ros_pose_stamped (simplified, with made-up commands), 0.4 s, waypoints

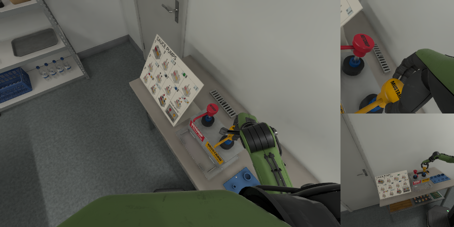R 370 -276 281, 1 -3 -100, 90 -43 2, 47, tips 15 16 125, 24 78 126, 6 77 126, -10 41 64. Base. Camera 116 -3 878, 50 -2 -87, -4 -100 0
pose: {position: {x: 0.3701, y: -0.2757, z: 0.2813}, orientation: {x: 0.847, y: 0.531, z: -0.003, w: 0.015}}
gripper: {position: 0.0470}
thumb: {thumb_x: 0.0149, thumb_y: 0.0155, thumb_z: 0.1248}
index: {index_x: 0.0242, index_y: 0.0776, index_z: 0.1256}
middle: {middle_x: 0.0062, middle_y: 0.0774, middle_z: 0.1258}
ring: {ring_x: -0.0098, ring_y: 0.0406, ring_z: 0.0644}
base: {forward: 0.0000, left: 0.0000, turn_left: 0.000}

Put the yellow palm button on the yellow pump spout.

pose: {position: {x: 0.3703, y: -0.2763, z: 0.2672}, orientation: {x: 0.847, y: 0.531, z: 0.000, w: 0.011}}
gripper: {position: 0.0433}
thumb: {thumb_x: 0.0149, thumb_y: 0.0178, thumb_z: 0.1247}
index: {index_x: 0.0243, index_y: 0.0779, index_z: 0.1256}
middle: {middle_x: 0.0063, middle_y: 0.0746, middle_z: 0.1250}
ring: {ring_x: -0.0098, ring_y: 0.0406, ring_z: 0.0645}
